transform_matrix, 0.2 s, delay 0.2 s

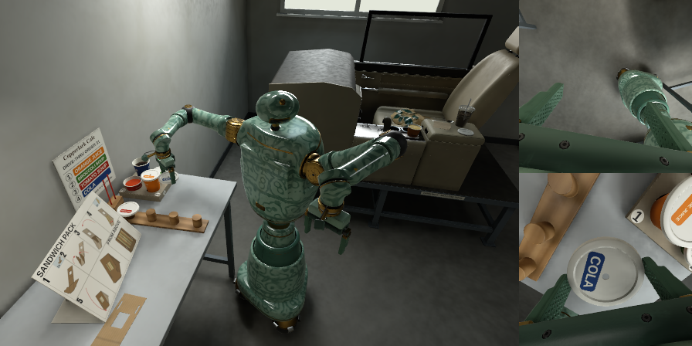R 368 -414 176, 0 1 -100, -12 -99 -1, 96. L 353 448 372, 0 0 -100, 0 -100 0, 110. Base. Camera 955 739 1072, -60 -55 -58, -68 73 1
right matrix: 0.993 -0.119 -0.001 0.368 -0.119 -0.993 0.009 -0.414 -0.002 -0.009 -1.000 0.176; gripper: 0.096
left matrix: 1.000 0.002 -0.003 0.353 0.002 -1.000 -0.001 0.448 -0.003 0.001 -1.000 0.372; gripper: 0.110
base: 0.000 0.000 0.000

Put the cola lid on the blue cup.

right matrix: 0.998 0.057 -0.002 0.360 0.057 -0.998 -0.004 -0.534 -0.002 0.004 -1.000 0.177; gripper: 0.093
left matrix: 1.000 0.002 -0.003 0.353 0.002 -1.000 0.000 0.449 -0.003 0.000 -1.000 0.371
